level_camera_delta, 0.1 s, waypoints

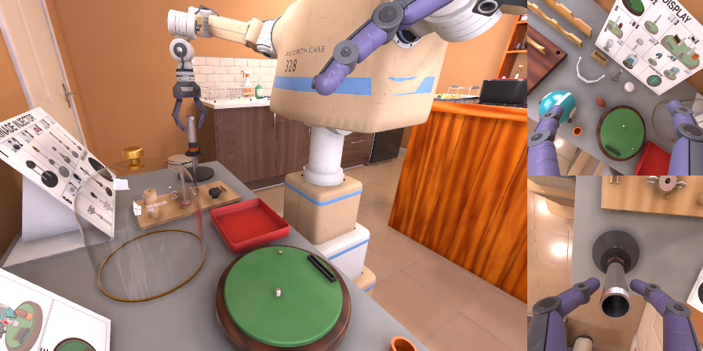R -255 168 849, 0 100 0, -80 1 -60, 37, tips 0 -27 146, 0 27 147. L 112 25 157, -46 83 -31, -85 -33 41, 126, tips 0 75 146, 0 -74 147. Base. Camera 1139, 0 39 92, 100 -1 0

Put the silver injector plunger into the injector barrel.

R500456493500499500490t500506500i500495500 L500500500500500500500 B500501500
